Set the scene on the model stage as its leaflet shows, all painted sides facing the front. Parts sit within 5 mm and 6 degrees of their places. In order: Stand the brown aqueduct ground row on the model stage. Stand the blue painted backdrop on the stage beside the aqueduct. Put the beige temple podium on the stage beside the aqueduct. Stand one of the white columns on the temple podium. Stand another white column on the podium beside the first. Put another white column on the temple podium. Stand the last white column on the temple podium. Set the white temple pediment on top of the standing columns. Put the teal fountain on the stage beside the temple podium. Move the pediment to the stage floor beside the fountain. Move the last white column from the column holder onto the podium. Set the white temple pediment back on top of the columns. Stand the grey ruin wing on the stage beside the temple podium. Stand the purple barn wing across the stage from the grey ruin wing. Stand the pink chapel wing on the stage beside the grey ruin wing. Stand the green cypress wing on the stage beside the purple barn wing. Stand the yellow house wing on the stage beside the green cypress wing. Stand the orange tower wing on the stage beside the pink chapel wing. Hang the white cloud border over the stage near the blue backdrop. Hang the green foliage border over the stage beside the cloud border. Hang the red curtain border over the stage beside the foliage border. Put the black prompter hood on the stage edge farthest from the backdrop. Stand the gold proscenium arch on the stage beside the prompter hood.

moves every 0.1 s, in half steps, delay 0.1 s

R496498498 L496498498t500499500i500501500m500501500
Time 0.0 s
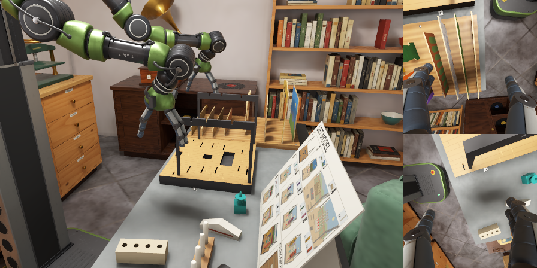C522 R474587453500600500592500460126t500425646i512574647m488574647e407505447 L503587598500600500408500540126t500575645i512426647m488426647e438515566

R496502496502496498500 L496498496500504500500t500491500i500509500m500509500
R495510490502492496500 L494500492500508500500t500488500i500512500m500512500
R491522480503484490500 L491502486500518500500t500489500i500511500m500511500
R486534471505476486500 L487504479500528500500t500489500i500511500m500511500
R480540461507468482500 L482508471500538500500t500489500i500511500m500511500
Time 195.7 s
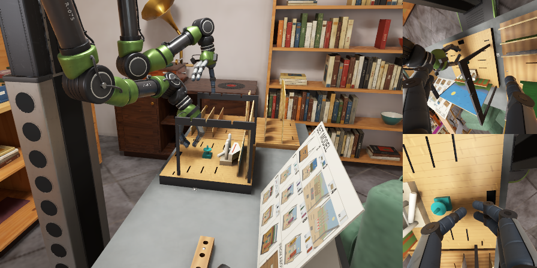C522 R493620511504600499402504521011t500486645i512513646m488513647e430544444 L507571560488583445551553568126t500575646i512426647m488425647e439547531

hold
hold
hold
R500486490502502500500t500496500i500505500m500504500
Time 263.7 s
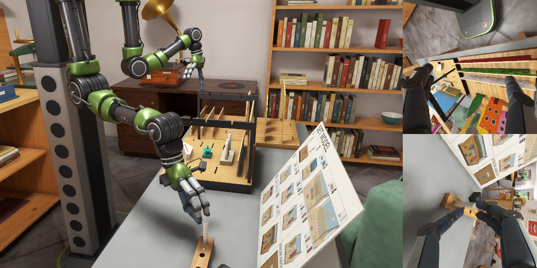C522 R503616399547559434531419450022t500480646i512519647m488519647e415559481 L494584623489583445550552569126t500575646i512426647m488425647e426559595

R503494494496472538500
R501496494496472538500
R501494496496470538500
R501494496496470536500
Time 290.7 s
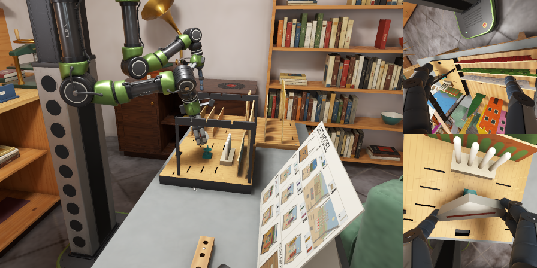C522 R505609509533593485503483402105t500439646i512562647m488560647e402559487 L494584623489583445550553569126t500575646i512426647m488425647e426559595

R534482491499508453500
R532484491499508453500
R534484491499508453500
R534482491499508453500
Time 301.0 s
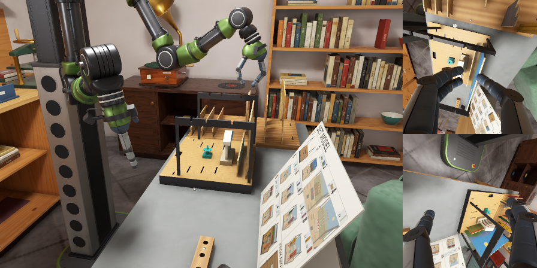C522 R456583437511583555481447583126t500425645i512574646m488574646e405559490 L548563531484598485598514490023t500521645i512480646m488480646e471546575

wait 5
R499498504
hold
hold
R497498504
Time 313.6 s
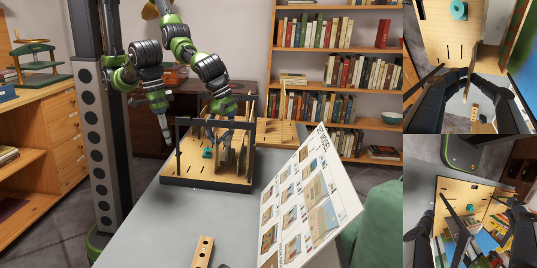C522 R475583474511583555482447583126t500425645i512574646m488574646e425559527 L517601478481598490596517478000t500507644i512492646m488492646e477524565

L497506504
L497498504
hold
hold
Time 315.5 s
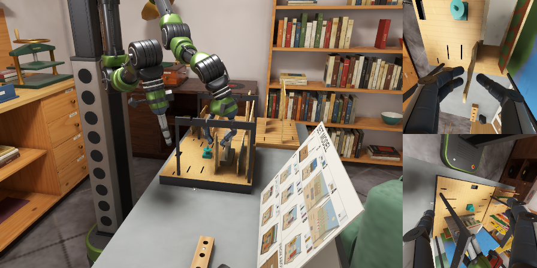C522 R475583474511583555482447583126t500425645i512574646m488574646e425559527 L517600478481598490596516478023t500521645i512481646m488481646e477524565

L497494504
L497482504
L497466504
L497444504
L499428504
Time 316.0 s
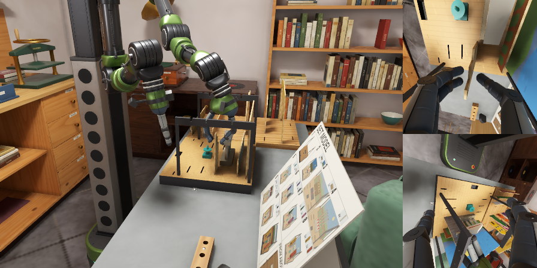C522 R475583474511583555482447583126t500425645i512574646m488574646e425559527 L517597478481598490596516478023t500521646i512481646m488481646e477526566

L507422509504504501500
L515424520508506501500
L531426537514508502500
L545428551518510503500
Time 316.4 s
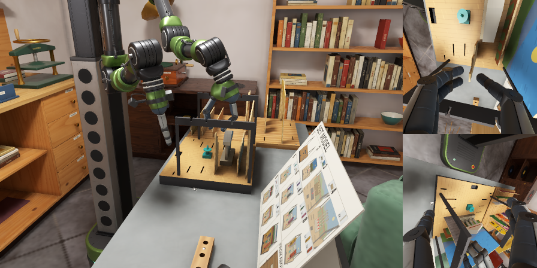C522 R475583474511583555482447583126t500425645i512574646m488574646e425559527 L518584479481598493596517476023t500521646i512481646m488481646e478526567

L550436558520510501500
L546446556518510501500
L534460544512508502500
L524472530508504501500
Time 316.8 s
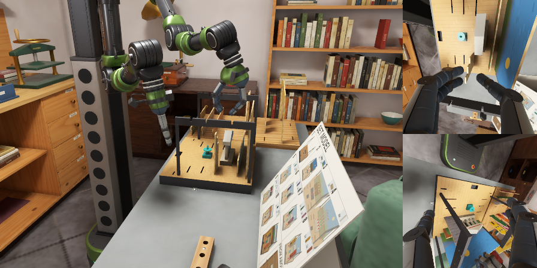C522 R475583474511583555482447583126t500425645i512574646m488574646e425559527 L527574489480598504594520473023t500521646i512481646m488481646e482525568

L511484518
hold
hold
hold
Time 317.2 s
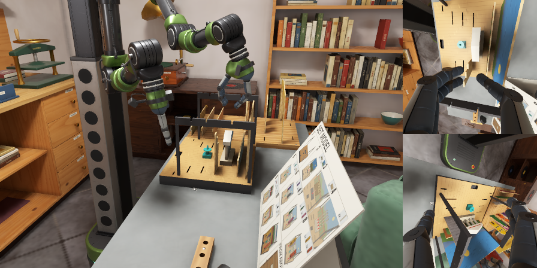C522 R475583474511583555482447583126t500425645i512574646m488574646e425559527 L529572491479598507594522473023t500521646i512481646m488481646e483524568

B499501500
B493509500
B485521500
B478531500
B476532500
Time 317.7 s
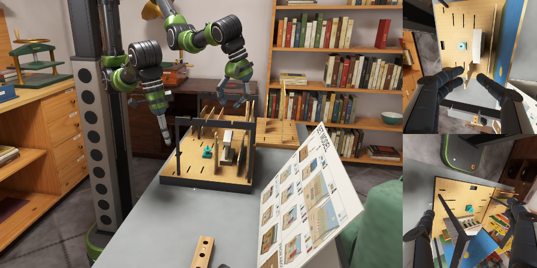C522 R473584479511582556482446583126t500425645i512574646m488574646e421559536 L527572496479598508594522473023t500521646i512481646m488481646e479525577

B481525500
B491514500
B499513499
B503524499
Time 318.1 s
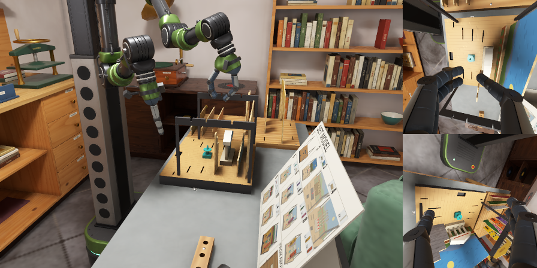C522 R467582493512583554482448583126t500425645i512574646m488574646e418559544 L520570510480598506594521472023t500521646i512481646m488481646e476524585

B504540499
B504549500
B503551500
B502545500
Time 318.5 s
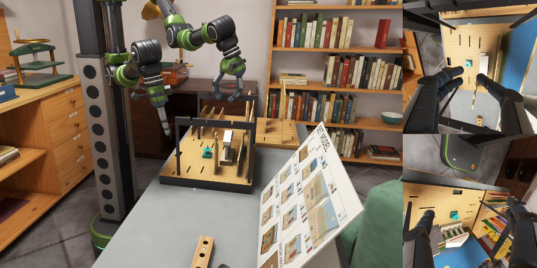C522 R473583505511582556482447583126t500425645i512574646m488574646e422559562 L527572522479598507594522472023t500521646i512481646m488481646e481526603

B502530500
hold
hold
hold
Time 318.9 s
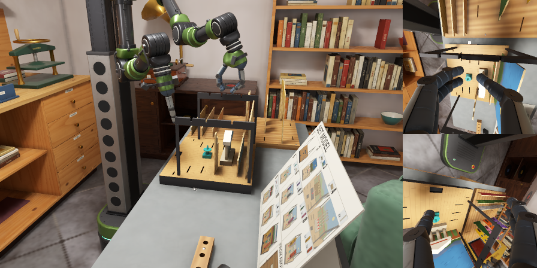C522 R476582518511583554482448583126t500425645i512574646m488574646e425559568 L530571535479598506594522472023t500521646i512481646m488481646e484524609

hold
hold
hold
hold
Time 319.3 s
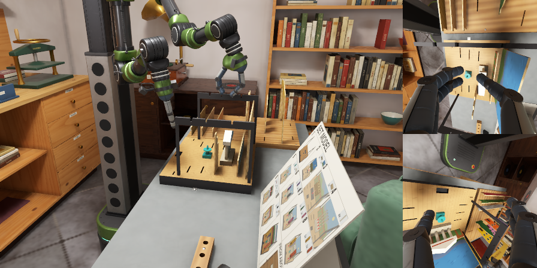C522 R475583515512583555482447583126t500425645i512574646m488574646e425559569 L529572532480598507594522472023t500521646i512481646m488481646e484525610

hold
hold
hold
hold
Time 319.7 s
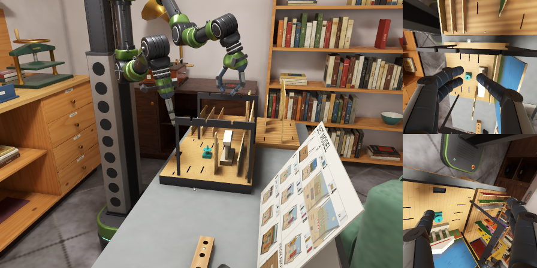C522 R476583515511583555482447583126t500425645i512574646m488574646e425559568 L529572532479598507594522472023t500521646i512481646m488481646e484524609

hold
L505492521
R499498504 L513488536
L525484562502498498500
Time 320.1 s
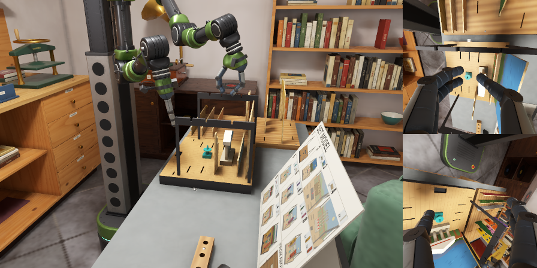C522 R475583516511583555482447583126t500425645i512574646m488574646e425559569 L530571534480598507594522472023t500521646i512481646m488481646e484526611

L536484586
L548488610504498499500
L552494623506498499500
L555502630506496499500
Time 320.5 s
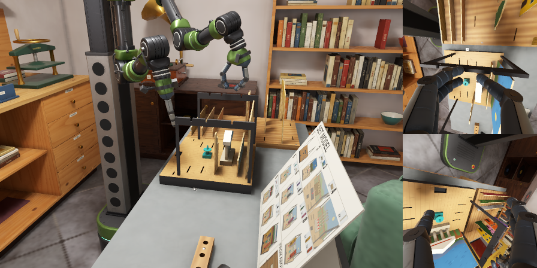C522 R476583515511583555482447583126t500425645i512574646m488574646e425559568 L536569548480598508594521474023t500521646i512481646m488481646e485534620

L555510630506496499500
R498498502 L555516630506496499500
L551522629508496499500
L548526628507496497500
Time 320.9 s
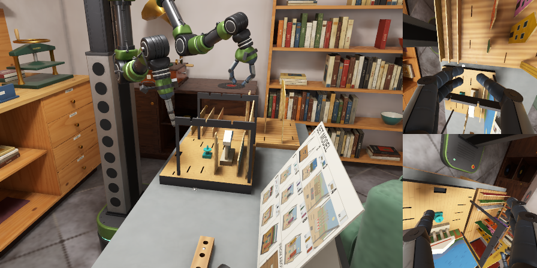C522 R476583515511583555482447583126t500425645i512574646m488574646e425559568 L546571570481598511595521477023t500521646i512481646m488481646e487541632

L545528630507498497500
L543530630505498495500
L541534632505498493500
L539538629503496492500
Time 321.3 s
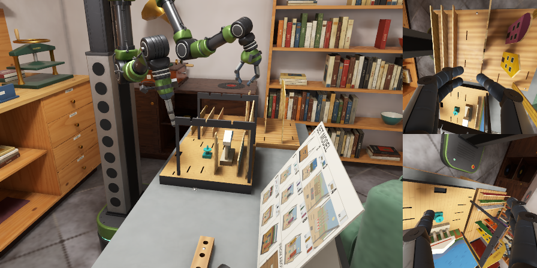C522 R476583515511583555482447583126t500425645i512574646m488574646e425559568 L554576592482598513596520479023t500521646i512481646m488481646e485547644

L539540629503496492500
L538544625503498492500
L535550618503498492500
L528558595503500494500
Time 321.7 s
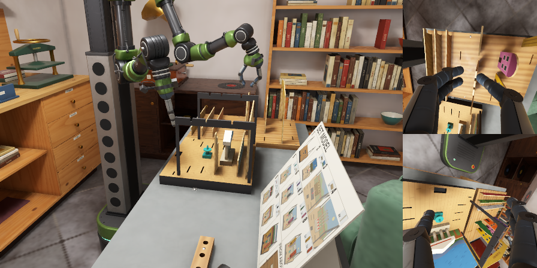C522 R476583515511583555482447583126t500425645i512574646m488574646e425559568 L561583614486598515597516481023t500521646i512481646m488481646e482551655

L520562570503500494500
L510566540503500496500
L503568519
L499558504
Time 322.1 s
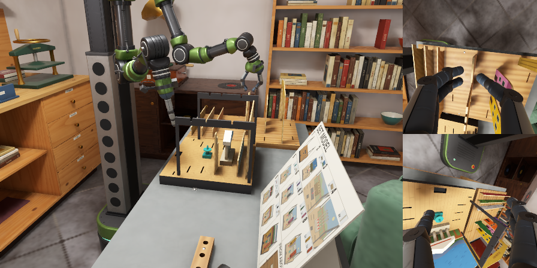C522 R476583515511583555482447583126t500425645i512574646m488574646e425559568 L565594625489598516597514481023t500521646i512481646m488481646e479553659

L498546502
L498526502
L498512502
hold
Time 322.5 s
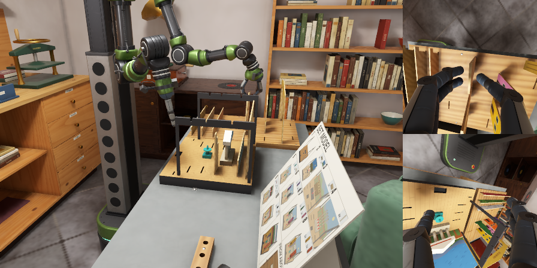C522 R476583515511583555482447583126t500425645i512574646m488574646e425559568 L565602626489598516597514482023t500521646i512481646m488481646e478554659

hold
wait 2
Lt500494500i500504500m500504500
hold
Lt500494500i500504500m500504500
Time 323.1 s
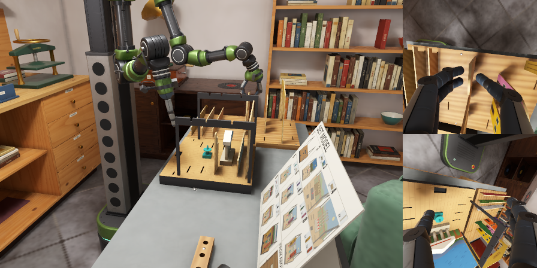C522 R476583515511583555482447583126t500425645i512574646m488574646e425559568 L565602626489598516597514482016t500517646i512483646m488483646e478554659

Lt500494500i500504500m500505500
Lt500494500i500504500
Lt500494500i500504500m500505500
Lt500494500i500505500m500505500
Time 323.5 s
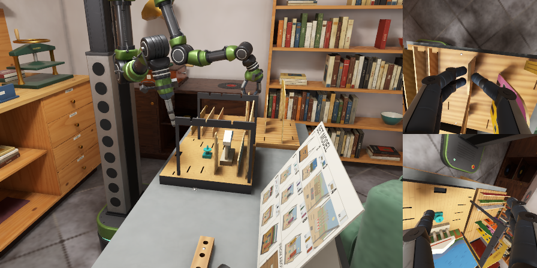C522 R476583515511583555482447583126t500425645i512574646m488574646e425559568 L565602626489598516597514482005t500510646i512487646m488488646e478554659

Lt500495500i500504500m500505500
Lt500499500i500505500m500501500
Lt500493497i500504498m500505498
Lt500483490i500512494m500513494
Lt500473483i500519490m500520490
L498492502t500473482i500521489m500522489
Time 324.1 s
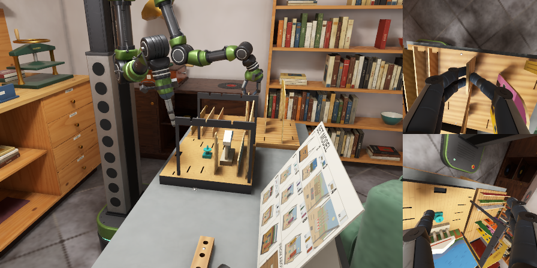C522 R476583515511583555482447583126t500425645i512574646m488574646e425559568 L565602626489598516597514482000t500506645i512490646m488490646e478554659

L498478502m500522488
L498458500t500475484
L496442497i500521489
L485426490500498502500m500522489
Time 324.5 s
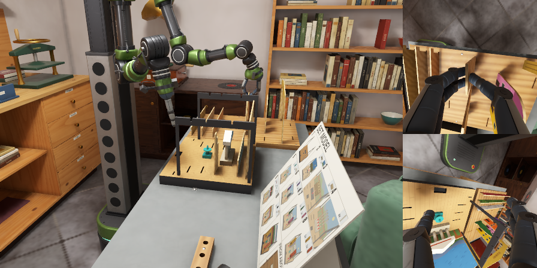C522 R476583515511583555482447583126t500425645i512574646m488574646e425559568 L565598625489598516597514482000t500505644i512490646m488491646e478553659

L471410479499498504500
L458398467499498506500
L452390458499498506500
L450396456
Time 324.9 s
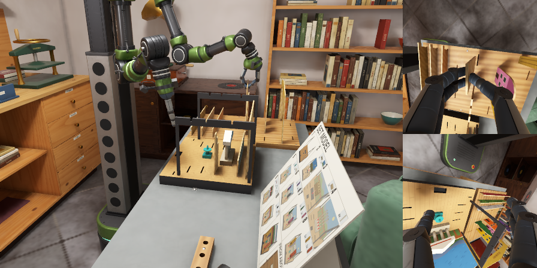C522 R476583515511583555482447583126t500425645i512574646m488574646e425559568 L560583622487598515597515483000t500505644i512490646m488491646e480552656

L455408461497498504500
L462430468
L473448478498498502500
L482468487
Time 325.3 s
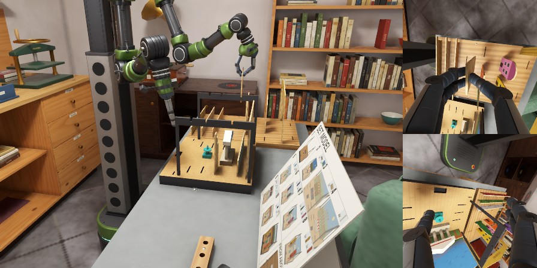C522 R475583515511583555482447583126t500425645i512574646m488574646e425559568 L553568615486598514597516483000t500505644i512490646m488491646e481551652

hold
hold
L498496502
hold
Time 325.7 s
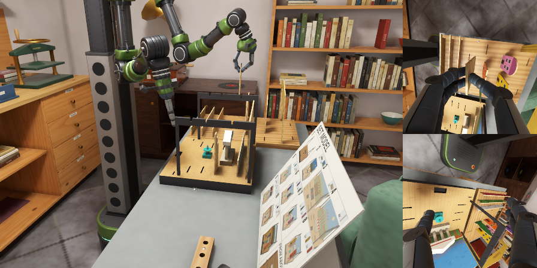C522 R476583515511583555482447583126t500425645i512574646m488574646e425559568 L552565613486598514597517484000t500505644i512490646m488491646e482551651

hold
R498504502 L498504502
R498516502e500516500 L498516502e502516500
R498534502e500534500 L498534502e500534500
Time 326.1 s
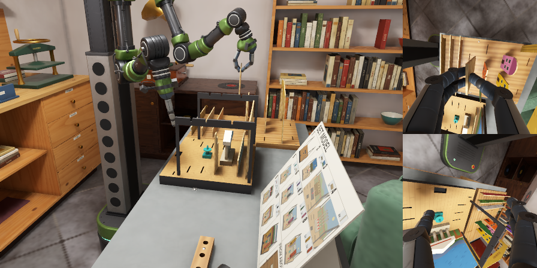C522 R476583515511583555482447583126t500425645i512574646m488574646e425559569 L552565613485598514597517484000t500505644i512490646m488491646e481551651

R498552502e500550500 L498552502e500550502
R500560502e500554502 L500560502e498554502
R500558502e500552502 L500560502e500554502
R500552502e500552500 L499554504e500552502
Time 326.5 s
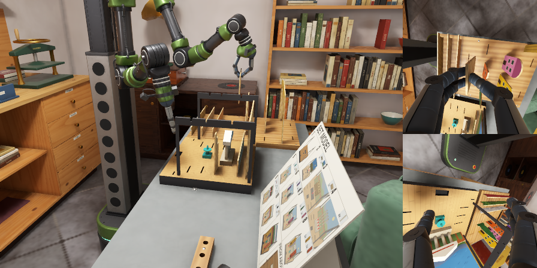C522 R476592515511583555482447583126t500425645i512574646m488574646e425568569 L552574613485598514597517484000t500505644i512490646m488491646e481560652

R498548502e500552500 L497550504e500552500
R498542502e503552496 L498544502e502550498
R498530502e503546494 L498530502t500476485i500522488m500522488e507542497
hold
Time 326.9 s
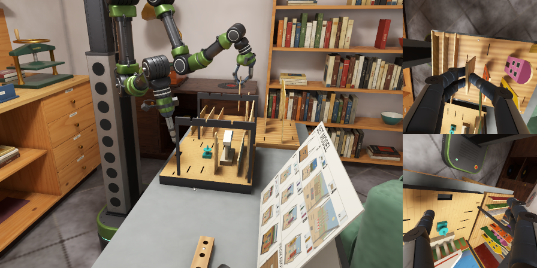C522 R475601515511583555482447583126t500425645i512574646m488574646e425577569 L552583613485598514597517484000t500505644i512490646m488491646e481568652

hold
hold
hold
hold
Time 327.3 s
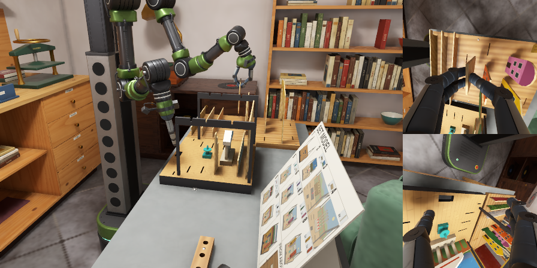C522 R475602515511583555482447583126t500425645i512574646m488574646e425578568 L552584613485598514597517484000t500505644i512491646m488491646e482570651

hold
L496488489498500500500
L492476474496502499500
L485454449492502499500
L478436430492504497500
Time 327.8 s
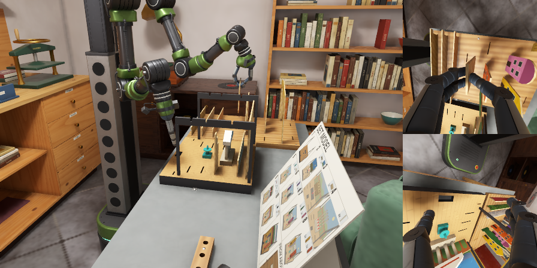C522 R476602515511583555482447583126t500425645i512574646m488574646e425578568 L551581611486598513597516483000t500505644i512491646m488491646e483569649

L473420411490504497500
L472412403488506496500
L471410399488506496500
L471410399488506496500
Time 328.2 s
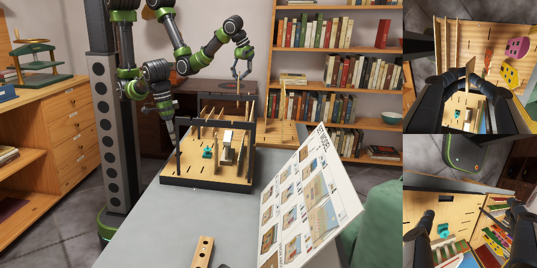C522 R475602515511583555482447583126t500425645i512574646m488574646e425578568 L547568595488599507597513479000t500505644i512491646m488491646e487563639

L469410396488504496500
L469410396488504498500
L467412396488504498500
L467414394488504498500
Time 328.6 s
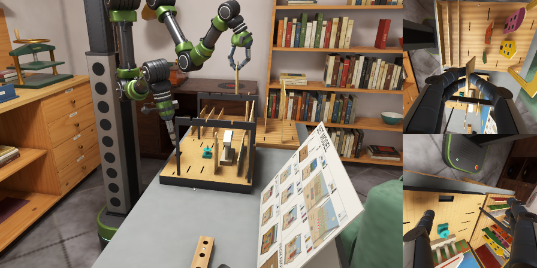C522 R476602515511583555482447583126t500425645i512574646m488574646e425578568 L542553577490599501597510476000t500505644i512491646m488491646e490554626

L464420391490504499500
L462430387490504499500
L457454380
L455480380496502501500
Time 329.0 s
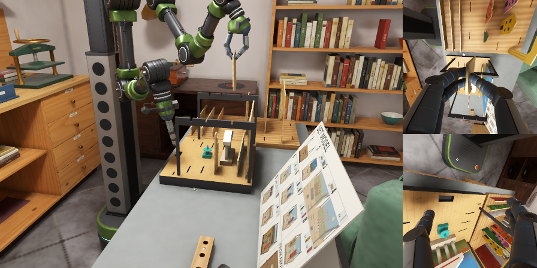C522 R476602515511583555482447583126t500425645i512574646m488574646e425578568 L537540557491600496596508473000t500505644i512491646m488491646e490543613

L456524390502500502500
L461562407508498503500
L468600430512496502500
L477622450516494502500
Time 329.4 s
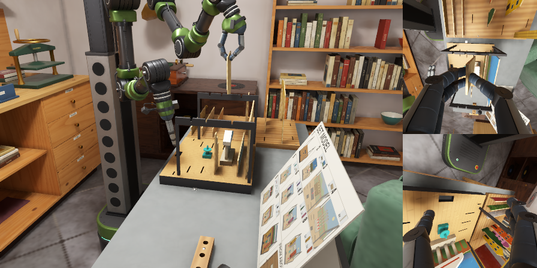C522 R475602515511583555482447583126t500425645i512574646m488574646e425578568 L529545538489599499596510473000t500505644i512491646m488491646e485538605

L485636465518494501500t500477486m500523488
L492640474520494501500
L495638481518494501500
L498634486516494502500
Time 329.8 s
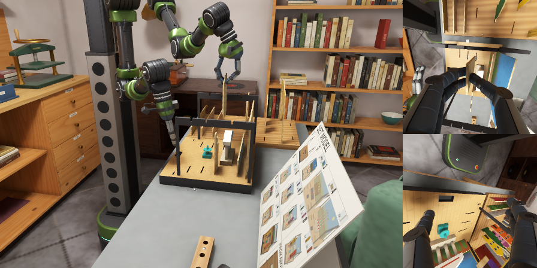C522 R476602515511583555482447583126t500425645i512574646m488574646e425578568 L527568532488599510597514478000t500505644i512491646m488491646e482538604

L499618492510496501500
L500598498506496499500
L500574502502498498500
L497552504
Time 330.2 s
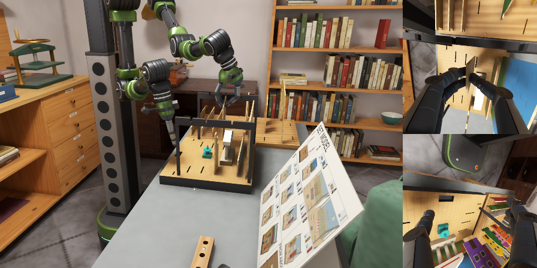C522 R476602515511583555482447583126t500425645i512574646m488574646e425578568 L527588530487598516597516482000t500505644i512491646m488491646e482536603

L497528504
hold
hold
hold
